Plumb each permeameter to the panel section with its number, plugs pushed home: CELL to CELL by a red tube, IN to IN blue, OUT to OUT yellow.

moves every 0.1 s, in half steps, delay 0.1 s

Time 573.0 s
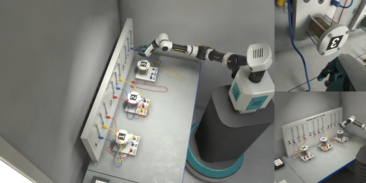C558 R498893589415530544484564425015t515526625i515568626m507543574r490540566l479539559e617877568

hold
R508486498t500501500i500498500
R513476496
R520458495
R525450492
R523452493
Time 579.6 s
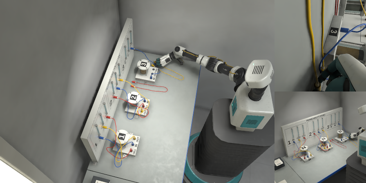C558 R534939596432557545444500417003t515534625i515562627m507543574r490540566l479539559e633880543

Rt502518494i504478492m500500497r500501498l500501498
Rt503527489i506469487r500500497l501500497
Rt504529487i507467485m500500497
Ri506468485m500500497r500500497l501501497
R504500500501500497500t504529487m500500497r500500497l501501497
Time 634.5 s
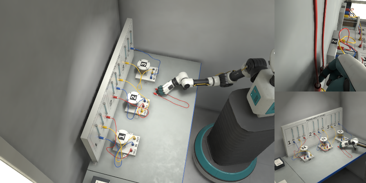C558 R535939527426557535457499410006t515531623i516562624m506544573r490541565l479539559e659907528

Rt502521492i503479491m500500497r500500497
Rm500500497r500500497l501501498
Ri504479492m500500497l501501498
Rt503521492i504479491m500500497r500500497l501501498
Rt503522492i504478491m500500497l500500498
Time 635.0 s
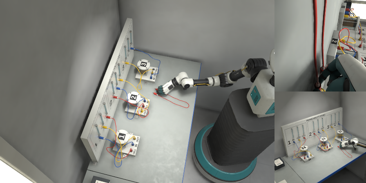C558 R535939527426557535457499410002t515535622i516559624m507544569r490541561l479540555e659907528

Rt503523491i503477490m500500497r500501497l500500498
hold
R502500499t504523491m500500497r500501498l500501498
R502492499
R503478501
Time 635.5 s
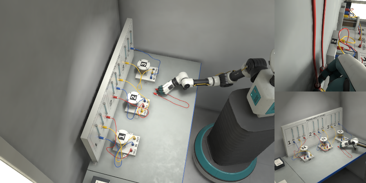C558 R535939527426557535457499410001t515535623i517558624m507544564r490541557l478541552e659907528

R504454503498502496500t503520492i503480492m500501499r500501499l500501499
R506428504494506496500t502512496i501488496m500501499
R512410507485512492500t502508497i500492497
R518404514479520488500r499501499
R519400522473526484500
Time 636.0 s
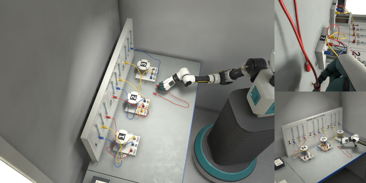C558 R537926529430562535452496412003t516534623i516559624m507545563r490542556l478542551e659906532

R518402524468530484500
R517404527464534484500
R515410531463538482500
R512414534461540483500
R511420537459542484500
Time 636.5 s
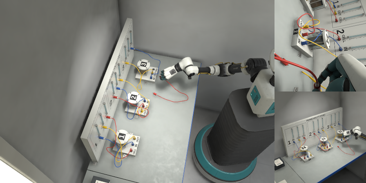C558 R541905536449580531429482431003t516534623i516559624m507545563r489543556l478542551e656898544

R509430538457544485500
R506438539458546487500
R500448542458548487500
R498460543459550489500t500509498
R495472545460550490500
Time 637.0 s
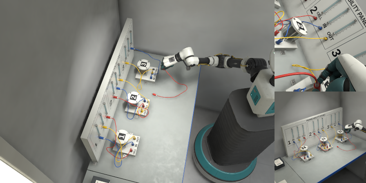C558 R543891545468593516408474470003t516534623i516559624m507545563r489543556l478542551e652887556

R492484544459550493500
R489494545461552497500
R487504546462552499500
R485516547462552499500t500510497i501491497
R483528548462552500500
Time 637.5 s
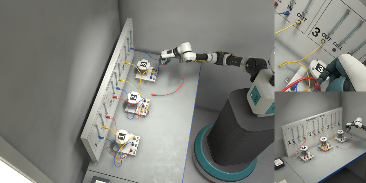C558 R540890556475597496405476519003t515533623i516559624m507545563r489543556l478542551e649882559

R479538548463554502500
R476546547464554504500
R473556546463554507500
R472566547466554508500t502513496i502488496
R471578545469552508500t502516495i502485495
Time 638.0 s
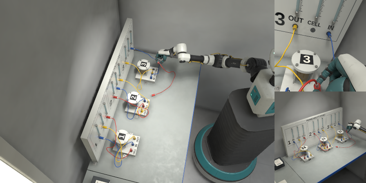C558 R534901567467592478424488564003t514534623i516559624m507545563r489543556l478542551e646885555

R471584541471546509500t503519493i503483493
R476586529478534506500t503521492i504480492
R485574519487522504500t503523491i504477490
R495554507t503524490i503476489
R501534502t504521492i500480491
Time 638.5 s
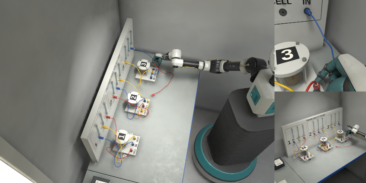C558 R528920575456585473446499584002t513535623i520557625m507545563r489543556l478542551e641890546

R504514498t505513496i498488495
Rt506509498i497492497
Rt506510497i496491496
Ri500491497
Ri501492497
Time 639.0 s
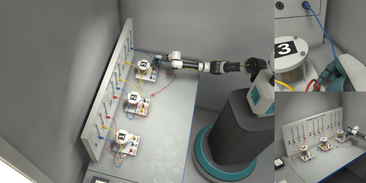C558 R528924575455585473447499585003t516533624i516558624m507545563r489543556l478542551e641891544

hold
hold
R504500500503500516500t501511497i502490497
R506504499508500530500
R508508498508500525500t501514496i502487496
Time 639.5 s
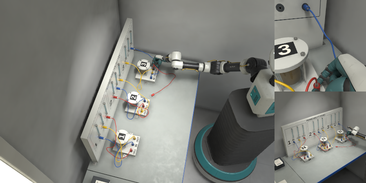C558 R527924575451583474447495585003t517534624i516559625m507545563r489543556l478542551e642891544

R505504497504500513500t500512496i501488496
R501502497
R501504497i502488496
R501500497
R504500498
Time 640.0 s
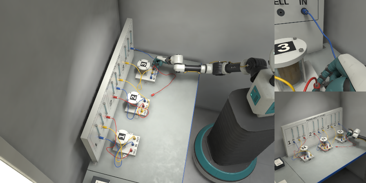C558 R528926575443579476448488584003t516534624i516559625m507545563r489543556l478542551e646894544

R504500498
R502502499
R502502499
R502504499t500514495i503485494
R504504498t500517494i503482493
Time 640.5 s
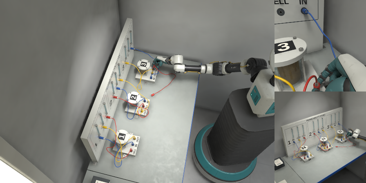C558 R528926575443579476448488584002t517535624i516559625m507545563r489543556l478542551e646894544

R504506498t500520492i504479491
R504508498t500523490i504477489
R504510498t501526489i503474487
R502510499t501527488i500473486
R502516499
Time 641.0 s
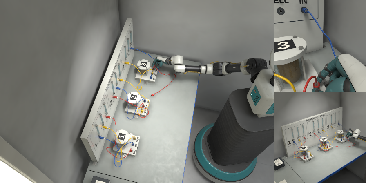C558 R528927575443579476448488584001t517535623i518558625m507545563r489543556l478542551e647894544

R504518498
R505522497
R505526497
R505528496
R505532496
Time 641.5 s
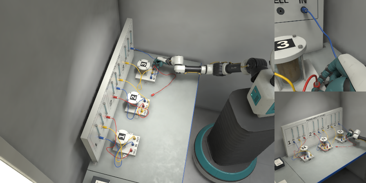C558 R528928575442578476448487584001t518536623i516559625m507545563r489543556l478542551e647895543

R505534496
hold
hold
hold
Rt499513496i502485495
R505518497t500499500i500499500
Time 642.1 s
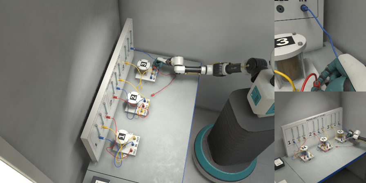C558 R528929575442578477448486584001t520537623i516559625m507545563r489543556l478542551e647895543

R505512496t500498500i500502500
R503498496t499495500i500503499
R503484496t498492501i500506500m500500502r500499502l500499501
R506472499t496490501i500506500m500497504r501497503l501497503
R515456504t496494501m500500505r500498506l501498506
